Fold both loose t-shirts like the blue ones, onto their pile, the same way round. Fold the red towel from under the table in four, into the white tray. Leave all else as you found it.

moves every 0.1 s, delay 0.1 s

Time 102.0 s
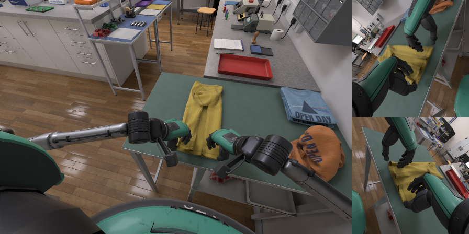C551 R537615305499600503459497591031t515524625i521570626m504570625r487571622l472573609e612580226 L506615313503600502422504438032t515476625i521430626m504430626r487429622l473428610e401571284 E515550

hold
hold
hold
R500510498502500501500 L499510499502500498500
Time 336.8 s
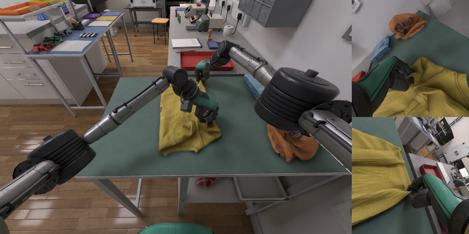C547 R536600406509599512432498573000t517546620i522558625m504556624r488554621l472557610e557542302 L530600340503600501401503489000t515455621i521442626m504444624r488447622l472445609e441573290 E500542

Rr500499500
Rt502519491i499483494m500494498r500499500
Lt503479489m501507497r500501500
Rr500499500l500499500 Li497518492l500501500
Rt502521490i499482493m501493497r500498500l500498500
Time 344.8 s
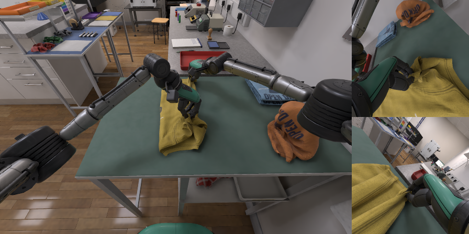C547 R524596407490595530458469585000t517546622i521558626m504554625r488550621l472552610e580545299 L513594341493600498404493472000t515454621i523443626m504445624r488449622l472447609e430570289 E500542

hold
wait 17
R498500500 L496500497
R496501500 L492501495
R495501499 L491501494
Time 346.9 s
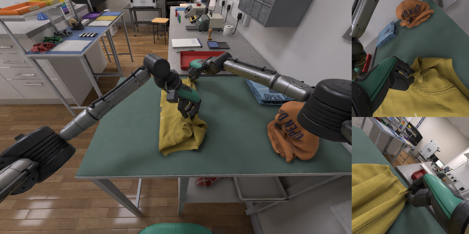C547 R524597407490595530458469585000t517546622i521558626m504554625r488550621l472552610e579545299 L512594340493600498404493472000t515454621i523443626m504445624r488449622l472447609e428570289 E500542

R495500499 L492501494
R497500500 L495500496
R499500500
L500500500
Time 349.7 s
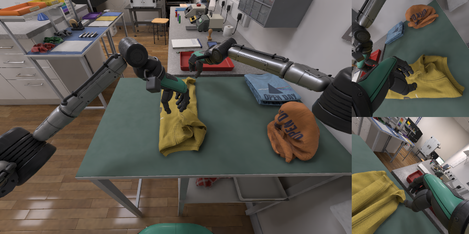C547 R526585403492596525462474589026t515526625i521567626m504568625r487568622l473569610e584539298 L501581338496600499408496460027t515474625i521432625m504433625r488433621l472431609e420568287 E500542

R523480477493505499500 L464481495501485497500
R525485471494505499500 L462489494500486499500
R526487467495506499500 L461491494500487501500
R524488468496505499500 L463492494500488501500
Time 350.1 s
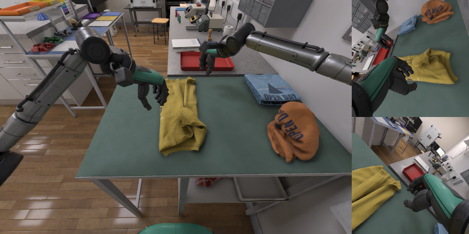C547 R537576392495598517469482593026t515526625i521567626m504568625r487568622l473569610e596534293 L484574335500600500419500441027t515474625i521432625m504433625r488433621l472431609e407567279 E500542

R515493480497503499500e517492488 L477495496500492500500
hold
L500501501499500501500
L501501501
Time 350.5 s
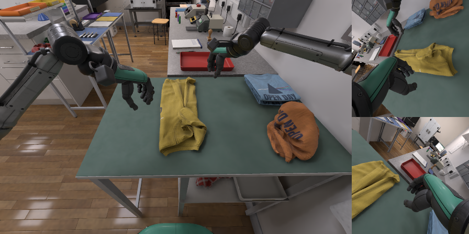C547 R542574385496599514473485595026t515526625i521567626m504568625r487568622l473569610e604531288 L476572334500600501425500434027t515474625i521432625m504433625r488433621l472431609e400565274 E500542

R500500500
L500499499
hold
R500499499
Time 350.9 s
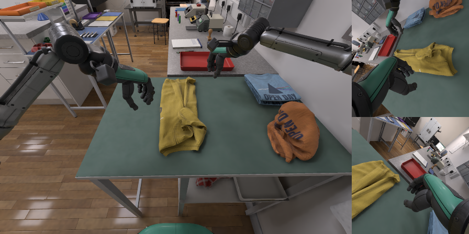C547 R542574385496599514473486595026t515526625i521567626m504568625r487568622l473569610e603531288 L476572334499600500425499434027t515474625i521432625m504433625r488433621l472431609e401565274 E500542

hold
hold
hold
R495508512501500500500t500506500i500497500m500497500r500497500l500497500 L513502499500495500500t500502500i500498500m500497500r500497500l500497500
R492517524502500501500t500508500i500494500m500495500r500495500l500495500 L526504498500491500500t500503500i500496500m500496500r500495500l500496500
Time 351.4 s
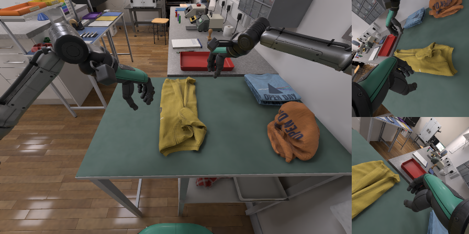C547 R542574385496599514473486595026t515526625i521567626m504568625r487568622l473569610e604531288 L476572334499600500425499434027t515474625i521432625m504433625r488433621l472431609e401565274 E500542

R491522530503500501500m500495500r500495500l500494500 L531505498500490500500t500503500
R491522531504500501500t500506500i500494500m500495500r500495500l500494499 L531505498500489500500
R491522530504500501500t500505500i500494500m500495500r500495500l500494499 L531505497501489500500
R491521528m500495500r500495500l500496500 L531505496501490500500
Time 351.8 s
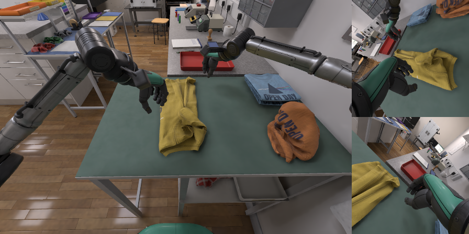C547 R538582397495598517473482595013t515534625i521561626m504562625r487562622l473563609e594536294 L489574333499600499436499423033t515477625i521429625m504429625r488428621l472427609e409567280 E500542

R489519521502500500500t500504499i500498499m500499500r500496500 L533507497500490500500
R489519514t500500499i500499500m500498500 L535510499500490500500
R489519510m500498500 L537511499501491499500
R489518509 L535511499501492500500e528502511
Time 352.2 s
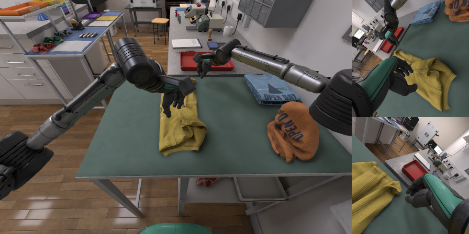C547 R534591406495598520473480594004t515539624i521557625m504558625r487557622l473559609e582541299 L503578332499600499448499414034t515477625i521428625m504429625r488428621l472427609e421569286 E500542

R488510506 L525509499500494500500
R487504502 L514507499500496500500
R487501500 L509507499
R487501500 L509507499500498499500
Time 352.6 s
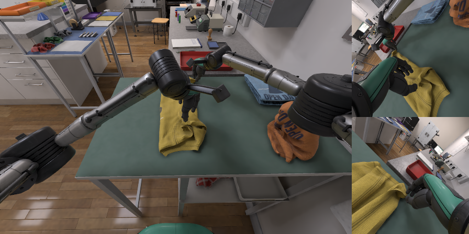C547 R528596409494598520473479594004t515537624i521557626m504556625r487557622l473559609e574543300 L514582332499600500457499410034t515477625i521428625m504429625r488428621l472427609e430570289 E500542

R489500501 L510508499500498499500
R488500500e491497502 L509508499500498500500
R489502500e491497502 L506510499
R489503500 L503512499
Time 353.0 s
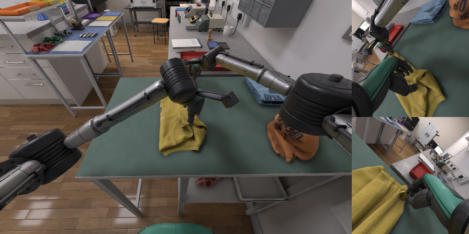C547 R522597409495598520473479594004t515537624i521557626m504556625r487557622l473559609e569543301 L519586332499600499460499408034t515477625i521428625m504429625r488428621l472427609e434572289 E500542

R490504500 L501514500
R489503499 L500513500
R490502499 L500511500
R491501500 L500509500
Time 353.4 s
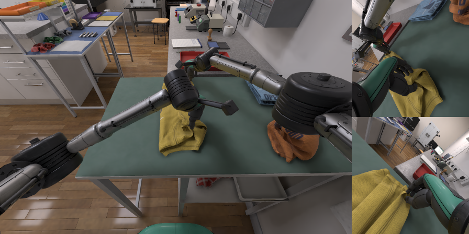C547 R518598409495598520473479594004t515537624i521557626m504556625r487557622l473559609e566543302 L519591332499600499460499408034t515477625i521428625m504429625r488428621l472427609e433574288 E500542

R490501500 L500508500
R491499499 L500507499
R494490499t501500501
R499480498 L500501500
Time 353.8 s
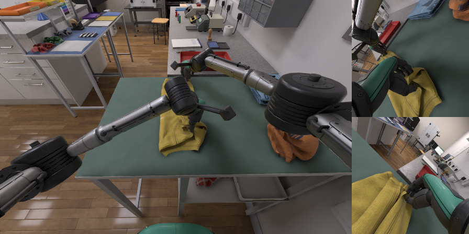C547 R514598409495598520473479594004t514537624i521557626m504556625r487557622l473559609e563543302 L519595332499600499460499408034t515477625i521428625m504429625r488428621l472427609e433575286 E500542

R502476498
R501477498
R501486498
hold
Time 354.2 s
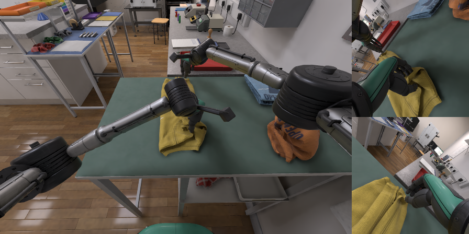C547 R514590408495598520473479594004t515537625i521557626m504556625r487557622l473559609e566540302 L519595332499600500460499408034t515477625i521428625m504429625r488428621l472427609e433575286 E500542

hold
hold
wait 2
R500500501
hold
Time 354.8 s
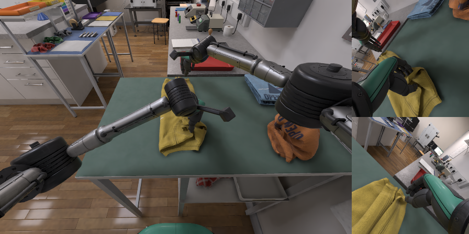C547 R514588408495598520473479594004t515537625i521557626m504556625r487557622l473559609e566539302 L519595332499600500460499408034t515477625i521428625m504429625r488428621l472427609e433575286 E500542

R500500500
hold
hold
L501498502495500502500t500498500i500502500m500502500r500502500l500501500
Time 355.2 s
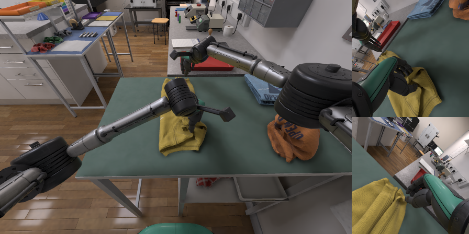C547 R514589408495598520473479594004t515537625i521557626m504556625r487557622l473559609e566539302 L519595332499600500460499408034t515477625i521428625m504429625r488428621l472427609e433575286 E500542

L502496504491500504500
L501497503493500504500
L500499501
L500499500
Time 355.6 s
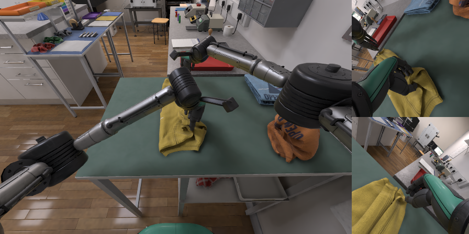C547 R514589408495598520473479594004t515537625i521557626m504556625r487557622l473559609e566539302 L520594333495599490460489409030t515476625i521430625m504431625r488430621l472428609e436573289 E500542

hold
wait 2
Lt500498500i500502500m500501500r500501500l500502500
L500500501t500496499r500506500l500506500
Lt501486496i499507498m500503499r500506500l500506500
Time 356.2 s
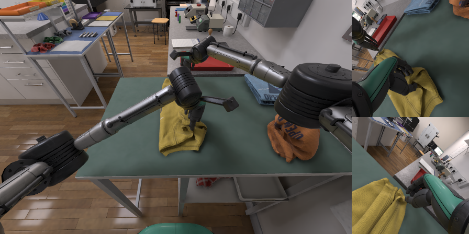C547 R514589408495598520473479594004t515537625i521557626m504556625r487557622l473559609e566539302 L520594333495599490460489409028t515475625i521431625m504431625r488430621l472429609e437573289 E500542

L501499501t500495500i500504500m500504500r500503500
Li500503500m500504500r500505500l501505500
Lt499502502i500504501m500506501l501506500
L500500501t500498500r500505500
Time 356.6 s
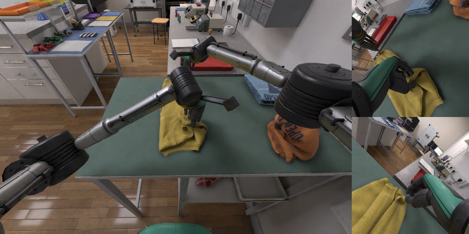C547 R514589408495598520473479594004t515537625i521557626m504556625r487557622l473559609e566539302 L520594333495599491460489409018t515468624i521436625m504435625r488436621l472435609e437573289 E500542

Lt500496500i500504500m500505500r500505500l500506500
L500500501t500495500i500505500m500506500r500505500l500506500
L501500501i500505500m500506500r500505500l500506500
Lt500496500i500505500m500506500r500505500l500506500
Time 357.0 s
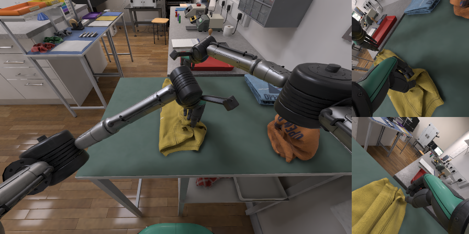C547 R514589408495598520473479594004t515537625i521557626m504556625r487557622l473559609e566539302 L520594334495599490460489409009t515465624i521441625m504441626r488443622l472442610e437573289 E500542

L500499500t500495500i500506500m500506500r500505500l500506500
Lt500495500i500506500m500506500r500505500l500505500
Lt500495500i500506499m500506499r500505500
Lt500492499i500507498m500506499r500505500
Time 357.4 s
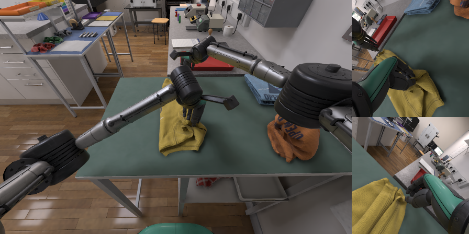C547 R514589408495598520473479594004t515537625i521557626m504556625r487557622l473559609e566539302 L520594334495599491460489409000t515462625i521446626m504448626r488449622l472450610e437573289 E500542

Lt501488497i499507498m500504498r500503500
Lt502476491i498513495m501507496
Lt504465484i498520492m501511494
Lt504464482i498521491m501512494
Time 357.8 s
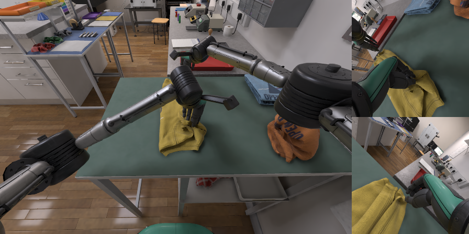C547 R514589408495598520473479594004t515537625i521557626m504556625r487557622l473559609e566539302 L520594334495599491460489409000t515462626i521448626m504449627r488453622l472451610e437573289 E500542

hold
hold
hold
L498495498t503464483
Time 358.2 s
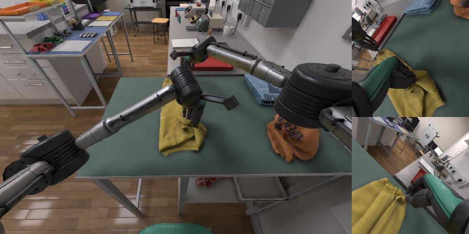C547 R514589408495598520473479594004t515537625i521557626m504556625r487557622l473559609e566539302 L520594334495599491460489409000t516460626i522449626m502453625r488453622l472451610e437573289 E500542

L496489496
L496487495
L496488494
L493492493500502499500
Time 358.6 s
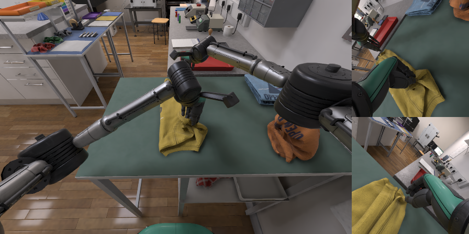C547 R514589408495598520473479594004t515537625i521557626m504556625r487557622l473559609e566539302 L519590332495599491460489409000t516460626i522448626m502453625r488453622l472451610e436572290 E500542

L489497493501505499500
L486500492502506499500
L487500492502505499500
L493499495501503500500
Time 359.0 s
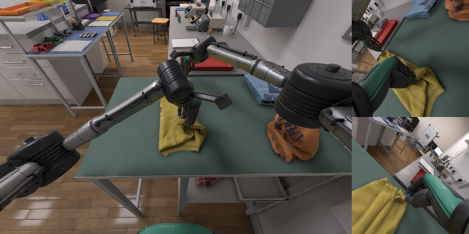C547 R514589408495598520473479594004t515537625i521557626m504556625r487557622l473559609e566539302 L515589330496600493455492411000t516460626i522448626m502453625r488453622l472451610e431573288 E500542

L498499498
hold
hold
L500500500
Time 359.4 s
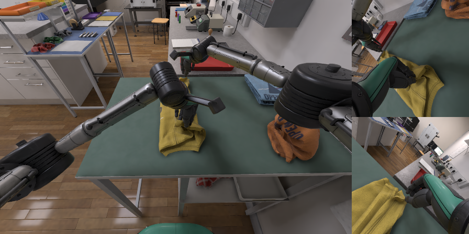C547 R514589408495598520473479594004t515537625i521557626m504556625r487557622l473559609e566539302 L513589329496600494452493412000t516460626i522448626m502453625r488453622l472451610e429573287 E500542

hold
L498500499
L495501497e492499498
L492502495
L491503494
